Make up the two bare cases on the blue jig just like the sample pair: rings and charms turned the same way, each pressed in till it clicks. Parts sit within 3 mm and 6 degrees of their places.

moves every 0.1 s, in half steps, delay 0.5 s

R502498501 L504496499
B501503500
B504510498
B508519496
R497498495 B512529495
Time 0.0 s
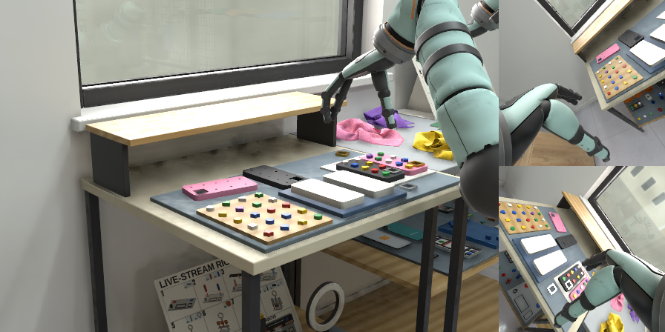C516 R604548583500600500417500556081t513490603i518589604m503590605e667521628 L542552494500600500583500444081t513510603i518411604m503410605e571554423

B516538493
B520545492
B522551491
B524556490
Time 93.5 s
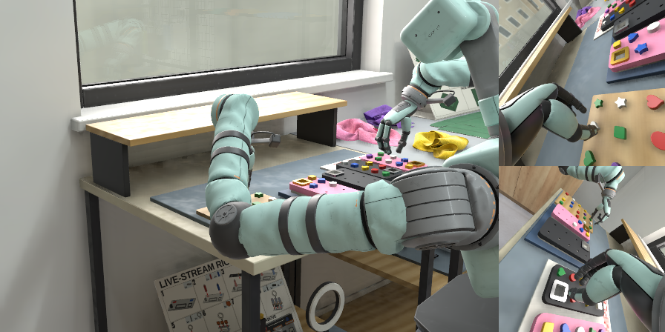C516 R585598622498600499405498468015t512525604i518553605m503553606e676552608 L496608578500600502492502400016t512480605i513441606m506463562e496597488

L501500498t500494500i500507500
L501504498
Lt500494500i500508500
Lt500494499i500508499
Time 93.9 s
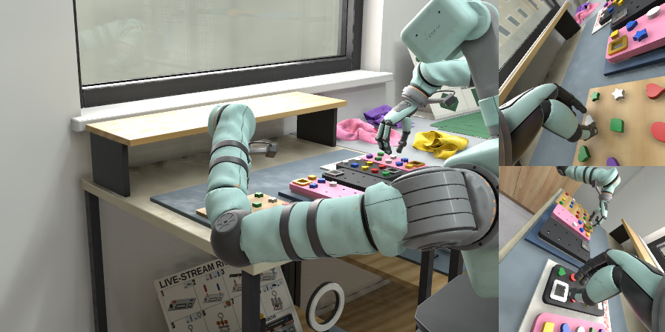C516 R585598622498600499405498468015t512525604i518553605m503553606e676552608 L496611578500600502493502400016t512480605i513441606m506463563e496598488

Lt501494499i501508499
Lt501496499i501505499
Lt501492498i502508497m500500498
Lm500500497
Lt501490498i501509497
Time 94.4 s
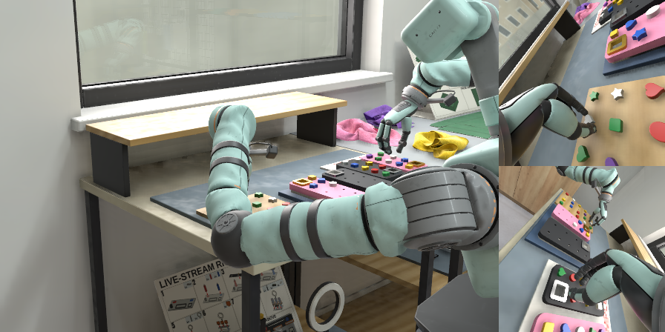C516 R585597622498600499405498468015t512525604i518553605m503553606e676552609 L496611578500600502493502400007t512476605i513449606m506463563e496599488

Lm500500497
L499492498
L501482498
L507464496m500500497
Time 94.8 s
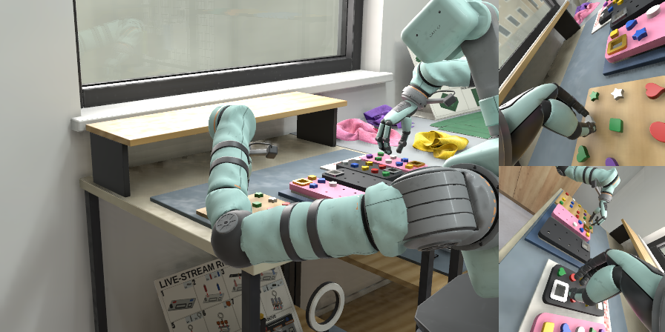C516 R585598622498600499405498468015t512525604i518553605m503553606e676552609 L496611578500600502493502400006t513475605i514450606m506463560e496599488

L517450495
L548454493
L578466491m500500498
L595480491
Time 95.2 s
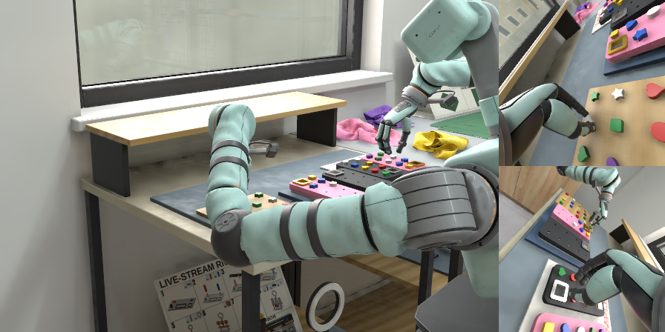C516 R585598622498600499405498468015t512525604i518553605m503553606e676552609 L496610578500600502493502400006t513475605i513450606m506463558e496598488

L601492492e511504520
L603496491
L599498490
L587500491
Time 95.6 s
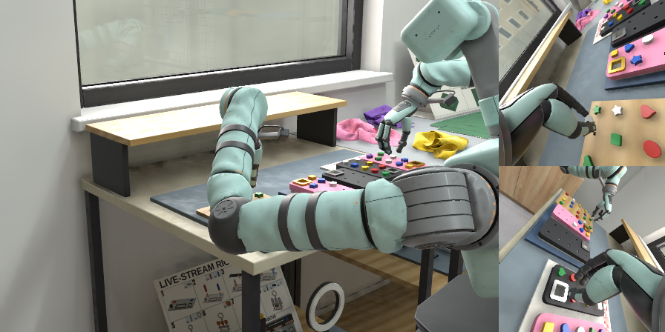C516 R585598622498600499405498468015t512525604i518553605m503553606e676552608 L507601577500600502493502400006t513475605i513450606m506463556e495593490

L571502494
L544510494
L521516494
L507510496
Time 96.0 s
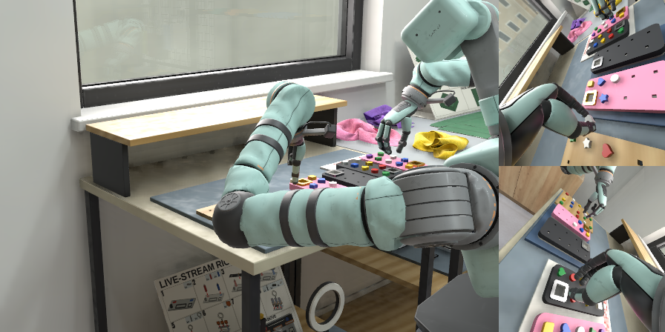C516 R585598622498600499405498468015t512525604i518553605m503553606e676552608 L529601576499600502493502400006t513475605i513450606m506463555e497592494

L503502497
hold
hold
L499498498
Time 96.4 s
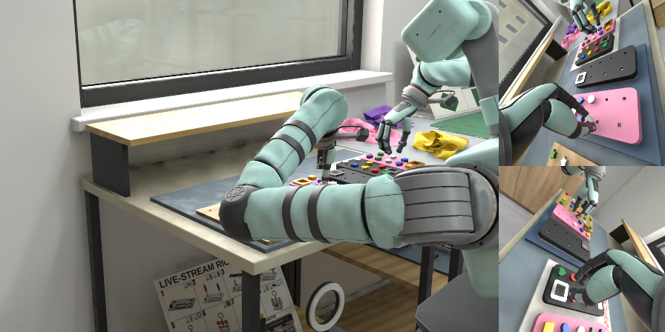C516 R585598622498600499405498468015t512525604i518553605m503553606e676552609 L540604575500600502493502400006t513475605i513450606m506463555e499592497

L498498499500498500500
L499498498
L501502498
L501504498
L499504498
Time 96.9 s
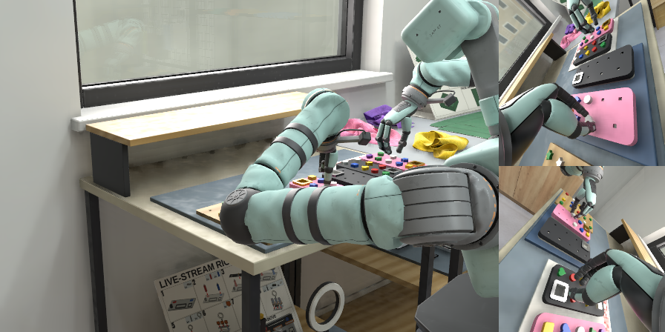C516 R585598622498600499405498468015t512525604i518553605m503553606e676552608 L540604575500600502493502400006t513475605i513450606m506463555e499593497

L499504498
L501506498
hold
L499506498
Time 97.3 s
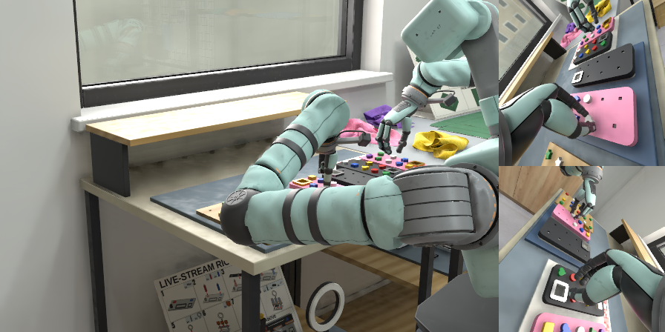C516 R585598622498600499405498468015t512525604i518553605m503553606e676552609 L540605575500600502493502400006t513475605i513450606m506463555e499593497

hold
hold
L499504498t501495499i501505499
L499502498t499500500i500500501
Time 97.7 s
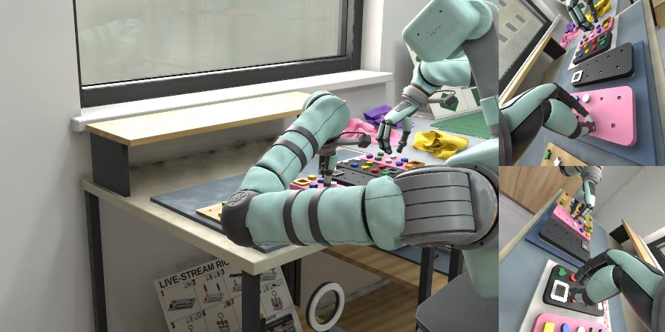C516 R585598622498600499405498468015t512525604i518553605m503553606e676552609 L540605575500600502493502400006t512474605i513450606m506463555e500594497

L499498498t500501500i500499500
L499494498t500502500i500498500
L496482499500502500500t500502500i500497499
L487470499t500502499i500497499e501492504
L460476506500504500500t500505499i499492499m500501502
L432488516500508500500t500503500m500502503
L412496519502512499500i499495500m500502504
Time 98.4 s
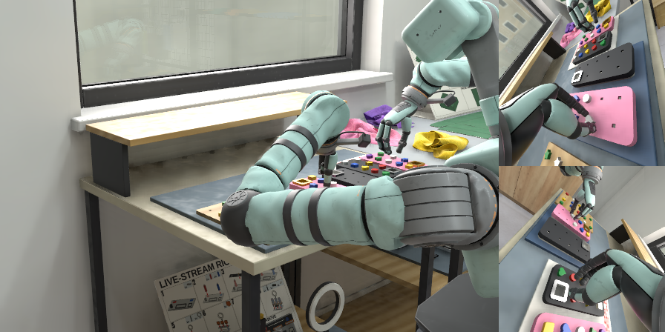C516 R585598622498600499405498468015t512525604i518553605m503553606e676552609 L540605575500600502493502400008t512477605i513449606m506463555e499593497

L404500521502512499500i500499500m500500505
L407504523501510502500t500499500m499499505
L414512521501510502500
L436524515502510501500
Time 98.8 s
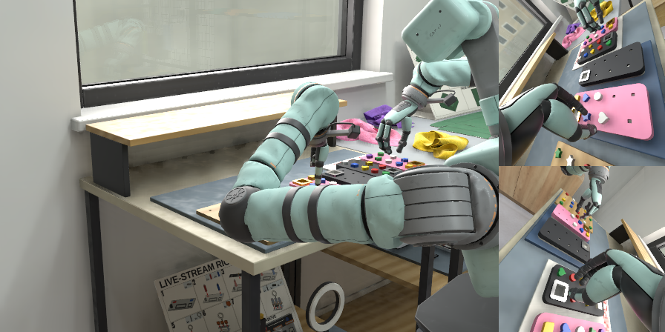C516 R585597622498600499405498468015t512525604i518553605m503553606e676552608 L529601578501600501488501401015t512481605i512442605m506464557e499592496

L456534507502506501500
L478534502501502502500
L496524499e509524504
L501512498
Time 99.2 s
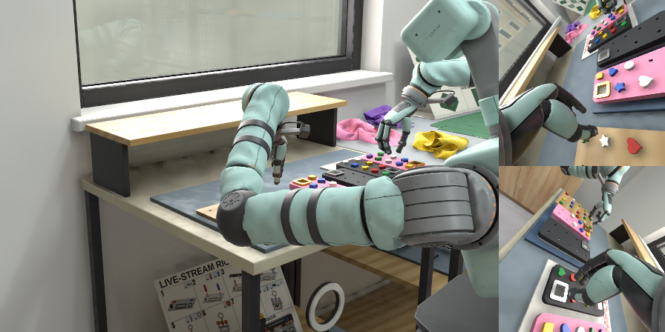C516 R585598622498600499405498468015t512525604i518553605m503553606e676552608 L509604583501600501479501402015t512480605i513441605m505464562e498593496

hold
hold
L499498498t500496500i500503500
L499500498t500494500i500505500
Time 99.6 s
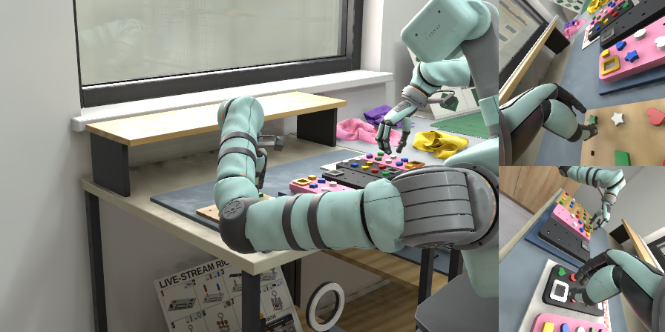C516 R585598622498600499405498468015t512525604i518553605m503553606e676552608 L505611584501600502477502403015t512480605i513441605m505464562e500597495

Lt500494500i500505500
Lt500494500i500505500
Lt500494500i500505500
Lt500499500i500505500
Lt500497499i500502499
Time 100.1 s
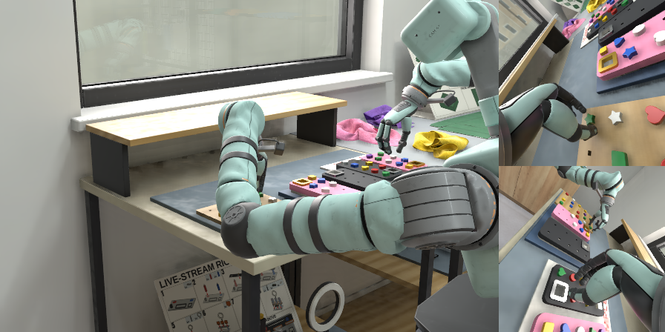C516 R585598622498600499405498468015t512525604i518553605m503553606e676552608 L504611585500600502477502403012t512477605i513443605m505464562e500598495

L501500498t501493498i501506498m500500499
Lt501490497i501507498m500500497
L499498498
L499490498
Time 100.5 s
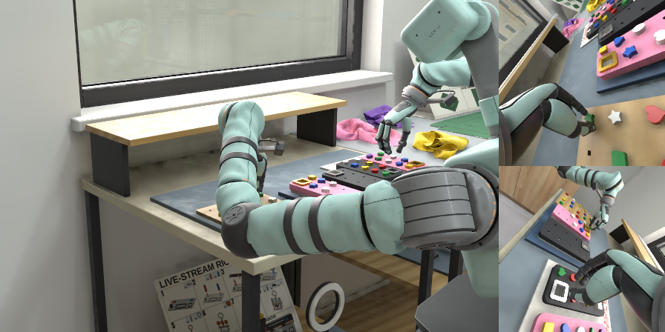C516 R585598622498600499405498468015t512525604i518553605m503553606e676552608 L504611584500600502477502403006t512474605i513447606m505464562e500598495

L501480498m500500497
L507462496t501494498i501505498
L519450493t501495499i501504499
L549454491
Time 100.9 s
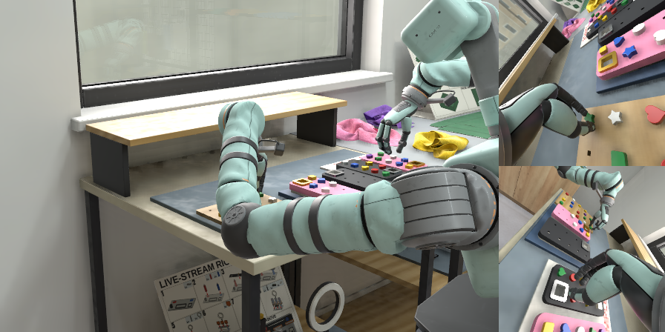C516 R585598622498600499405498468015t512525604i518553605m503553606e676552609 L504611584500600502477502403005t512473605i513448605m505463561e500598495

L581468487
L597482484
L603492483
L605498482i500507498
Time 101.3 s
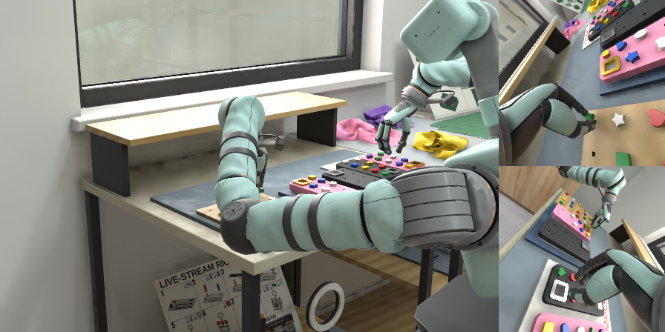C516 R585598622498600499405498468015t512525604i518553605m503553606e676552608 L506604584500600502478502403005t512472604i513448605m505463557e499594496

L601498483t501494498i501507498m500500499e519504524
L590498486t501492498i501508498m500500498
L575502488
L547512491m500499498
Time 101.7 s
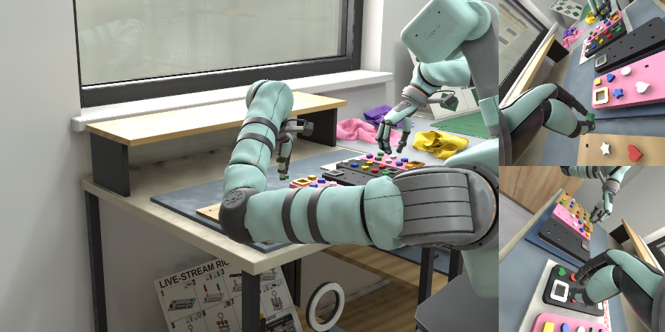C516 R585598622498600499405498468015t512525604i518553605m503553606e676552608 L523600582499600502478502403005t513472605i513447606m505463557e500592498

L523518494
L509512495t500493498
Lt500495499i501505498
Lm500501501
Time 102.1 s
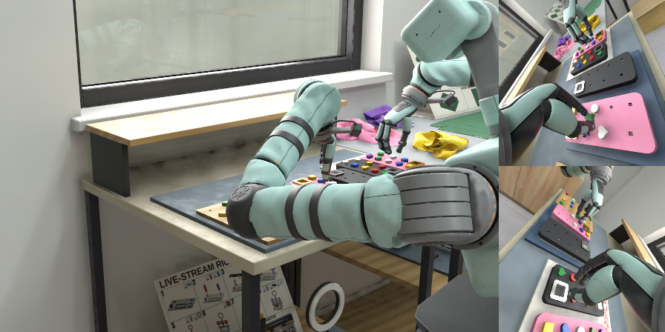C516 R585598622498600499405498468015t512525604i518553605m503553606e676552609 L544601579500600502478502403004t513472605i513448606m505463556e503592503

Lm500501502
hold
L497496497499498498500
L497498495499496498500
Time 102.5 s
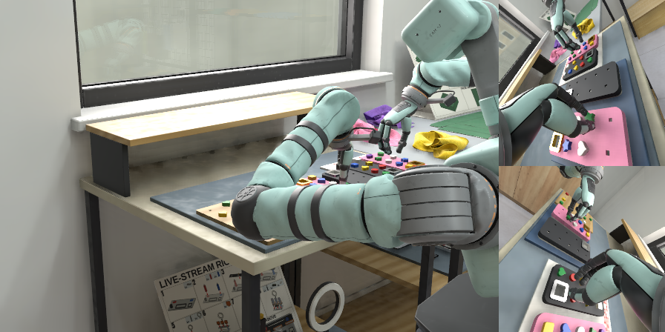C516 R585598622498600499405498468015t512525604i518553605m503553606e676552609 L549604579500600502478502403005t513472605i513448606m505462555e504594503

L498500494502496499500
L499502496
L499502498
L501504498
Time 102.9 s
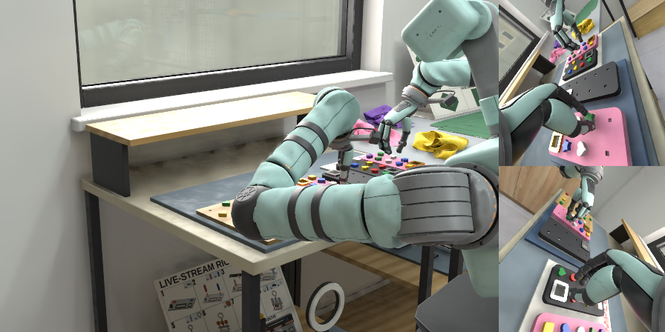C516 R585598622498600499405498468015t512525604i518553605m503553606e676552609 L549604579500600502478502403005t512473605i513448605m505463556e504594503

L501504498
L499504498
L499506498
hold
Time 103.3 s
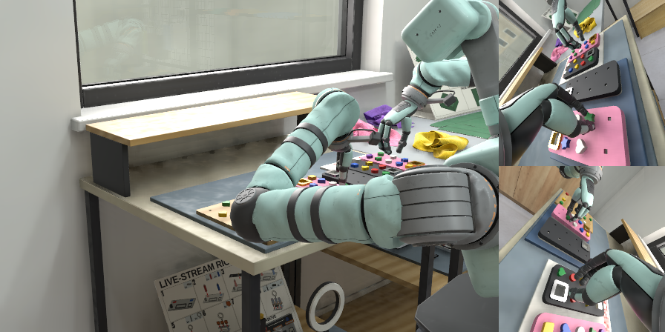C516 R585598622498600499405498468015t512525604i518553605m503553606e676552609 L549605578501600502480502402005t512473605i513448605m505463556e503594502

Lt501494498i500507498
Lt501493498
L499504498t501495499i500506499
L499502498t501498500i501502500
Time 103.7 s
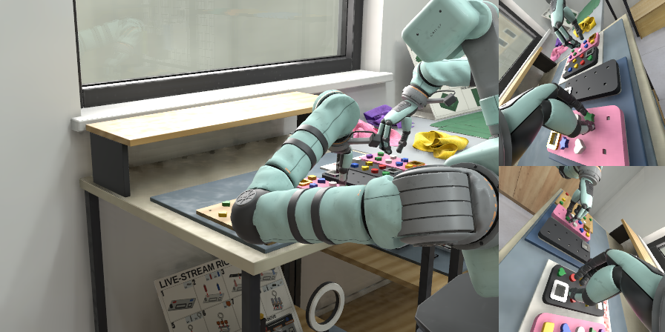C516 R585597622498600500405498468015t512525604i518553605m503553606e676552609 L549605578501600502480502402004t512472605i513447605m505463556e504595502

L499500498500500500500t500501500i501499500
L499498498t500502500i501498500
L499494496t500503500i500498500
L498482494t500503500i500497500
L497470488500498500500t500507500i500495500m500500501
L485476467500496500500i499495500m500501503
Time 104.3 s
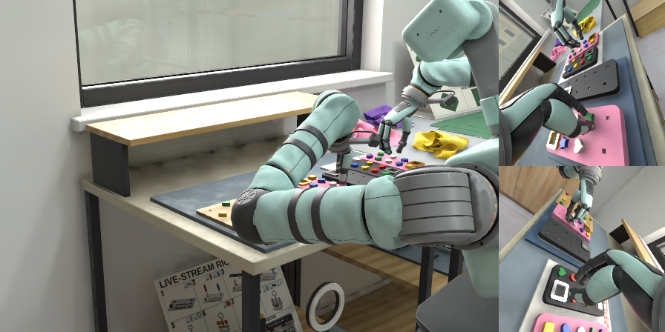C516 R585598622498600499405498468015t512525604i518553605m503553606e676552609 L549605578501600502480502402005t512472605i513447606m505463556e504595502

L470488444500494500500i499497500e470502456
L458494428500492500500m500500504e465508437
L454498421500490500500m500499503e461506425
L456506421498490501500m500500502e467508422
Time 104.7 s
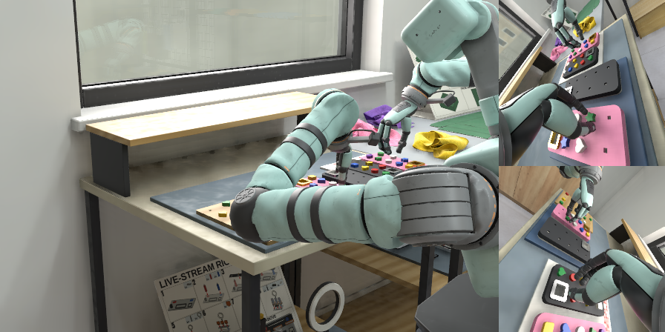C516 R585598622498600499405498468015t512525604i518553605m503553606e676552609 L548602577501600501480502402010t512476605i514443606m505463557e503592502

L462516427498492501500m500500502
L471526446498492501500m500500501
L482536465498494501500
L491532484
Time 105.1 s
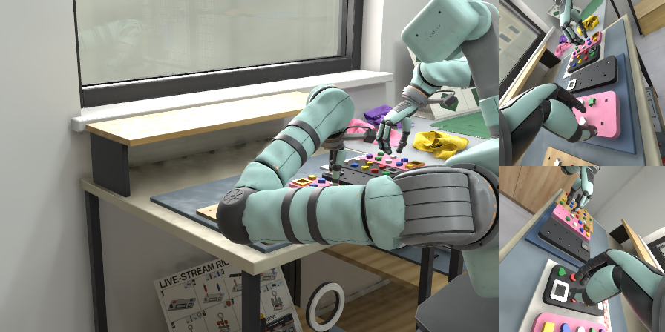C516 R585597622498600499405498468015t512525604i518553605m503553606e676552608 L540601563501600503486503401016t512481605i513440606m505464561e495592489

L497522495
L499510498
L501502498
hold
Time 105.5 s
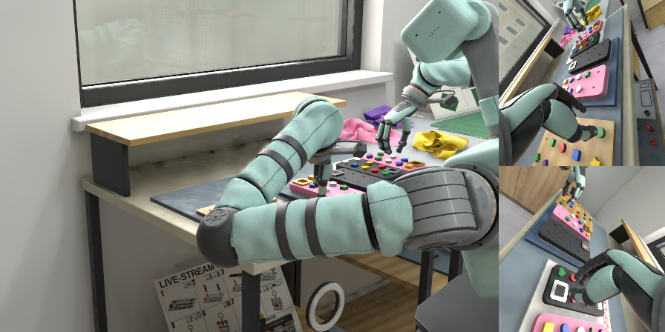C516 R585597622498600499405498468015t512525604i518553605m503553606e676552609 L534607551500600502492502400016t512481605i513440606m505464562e491596475

hold
L499500498t501496500i500504500
L499502498t501494500i500506500
Li500506500
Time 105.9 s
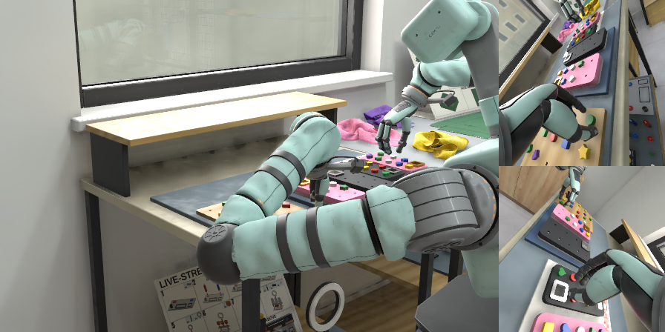C516 R585598622498600499405498468015t512525604i518553605m503553606e676552609 L533611551500600502492502400016t512481605i513440606m505464562e492599473

Lt500495500i500506500
Lt500495500i500506500
Lt500495500i501506500
Lt500498499i500503499
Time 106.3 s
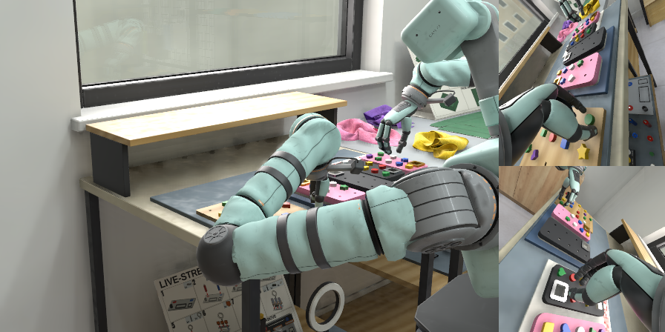C516 R585598622498600499405498468015t512525604i518553605m503553606e676552609 L533611551500600502492502400013t513479605i513443606m505464562e492599473

Lt500494498i501506498m500500499
Lt500492497i501508497m500500497
Lt500491498
L501490498m500500497
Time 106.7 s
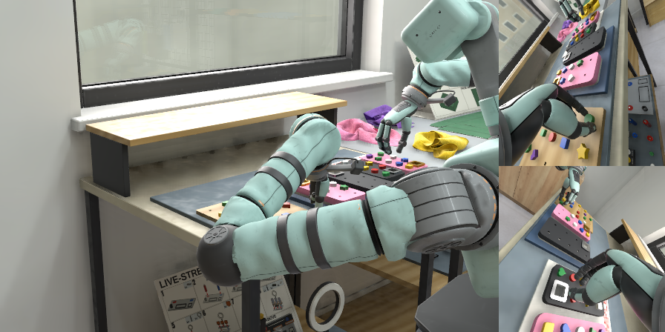C516 R585598622498600499405498468015t512525604i518553605m503553606e676552609 L533611551500600501492501400007t513475605i513448606m505464562e492599473

L502480499t501492498m500500497
L505464503e498482515
L511452510e499472529
L530456533m500500497
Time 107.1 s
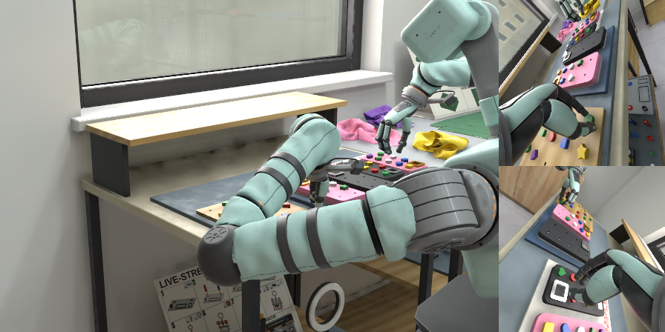C516 R585598622498600499405498468015t512525604i518553605m503553606e676552609 L533611551500600501492501400005t513475605i513449605m505464560e492599473

L548468556
L551482561
L545496552
L529510532e524520537
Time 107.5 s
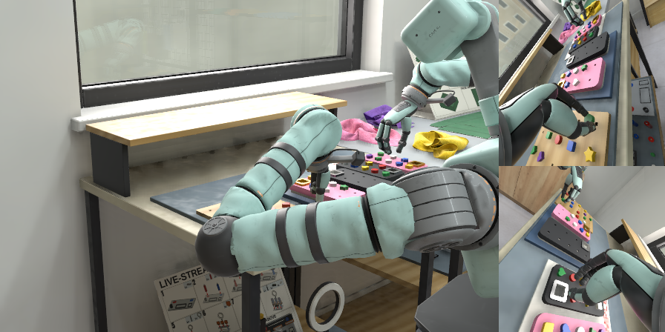C516 R585597622498600500405498468015t512525604i518553605m503553606e676552609 L535603553500600502492502400005t513474605i513449606m505463557e491594477

L514518513
L505512503
hold
hold
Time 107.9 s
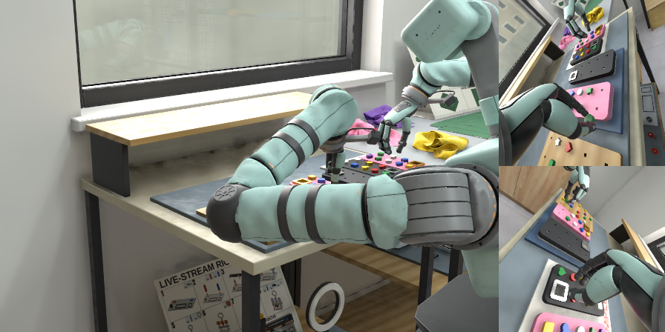C516 R585598622498600499405498468015t512525604i518553605m503553606e676552609 L544601565500600501492501400005t513474605i513449606m505463555e496588493

hold
L499500496502500499500
hold
L499500498
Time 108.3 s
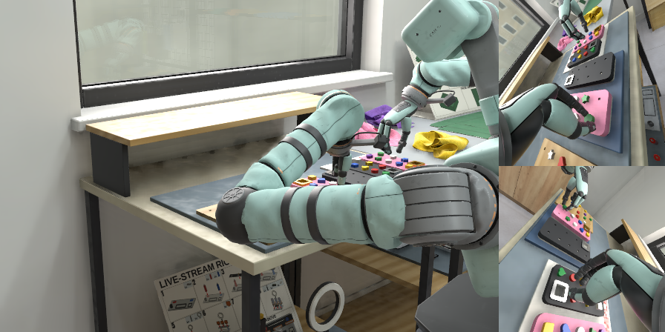C516 R585598622498600499405498468015t512525604i518553605m503553606e676552609 L546604567500600501492501400005t513474605i513449606m505463555e498592495

L502502499
L501504498
L499504496
L499504496
L501506498
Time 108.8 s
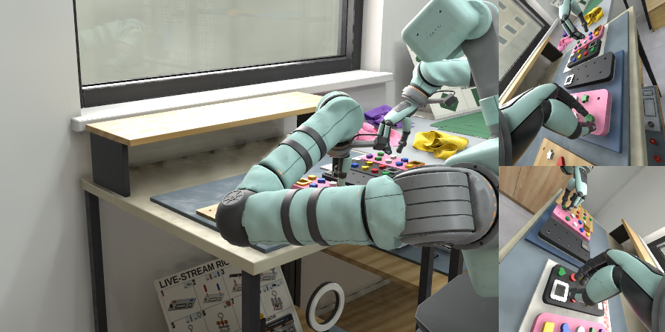C516 R585598622498600499405498468015t512525604i518553605m503553606e676552609 L546604567500600502492502400005t513474605i513449606m505463555e498593494

hold
L499506498
hold
hold
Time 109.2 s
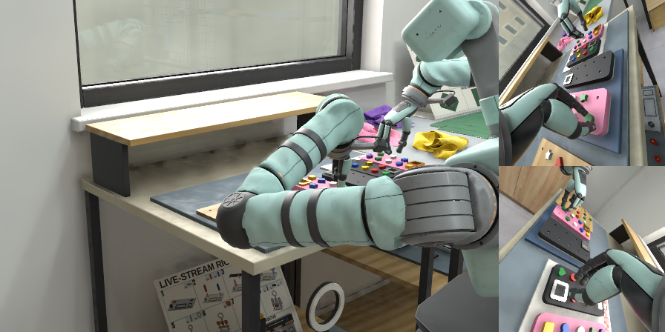C516 R585597622498600499405498468015t512525604i518553605m503553606e676552609 L546605567500600502492502400005t513474604i513449606m505463555e498593494

L499504498t501496499i501504499
L499502498t500499500i500500501
L499500498t500501500i500499500
L499496498t500502500i500498500
L495482497t500502500i500497500
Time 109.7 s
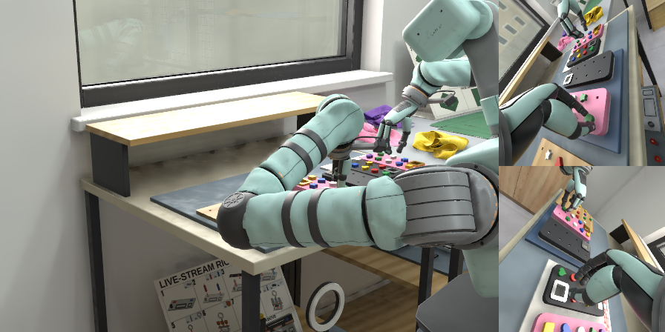C516 R585598622498600499405498468015t512525604i518553605m503553606e676552609 L546605567500600502492502400006t513475605i513449606m505463555e498594494

L486470495t500503500i500497500
L456474491t500505500i500494500m500500502
L425488489t500504500m500500504
L406496488t500502500m500500503e484520455
L397498488e486522456
L396498489m500500502e489516459
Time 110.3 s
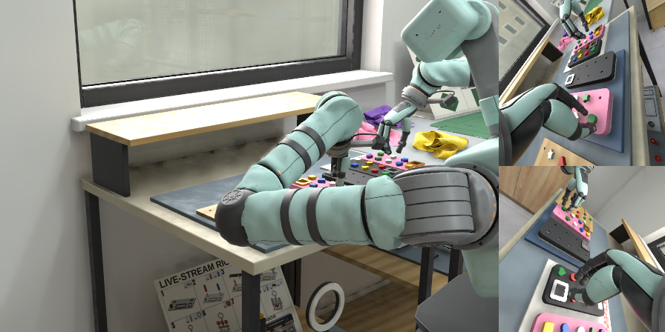C516 R585598622498600499405498468015t512525604i518553605m503553606e676552609 L543602567500600502492502400010t513477605i513446606m505463555e497591494

L397498488e491510465
L401502487m500500502e494510470
L406510488m500500502e498514478
L425524491m500500502
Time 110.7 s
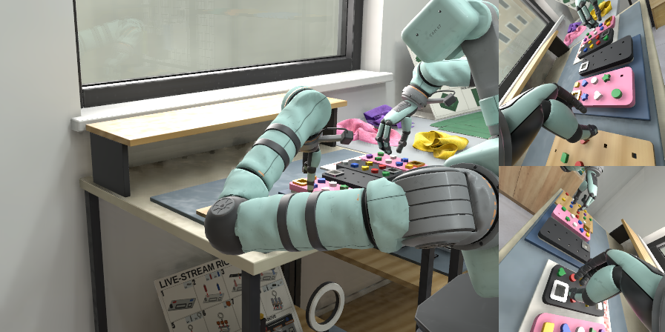C516 R585598622498600499405498468015t512525604i518553605m503553606e676552609 L525601565501600502492502400015t513480605i513441606m505464558e493593484

L451536494m500500502
L476534496
L493526498
L501512498
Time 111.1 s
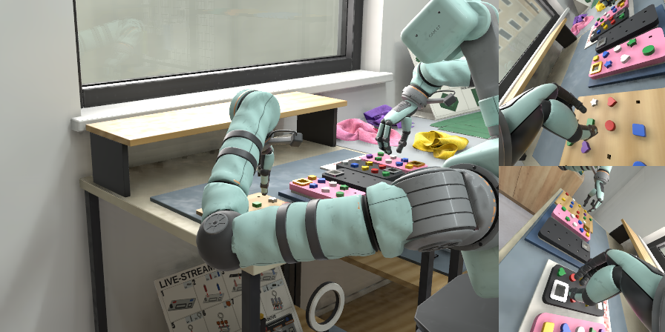C516 R585597622498600499405498468015t512525604i518553605m503553606e676552608 L500603563501600502492502400015t513480605i513441606m505464561e491596476

L501502498
hold
hold
L501500498498500501500t500497500i500505499
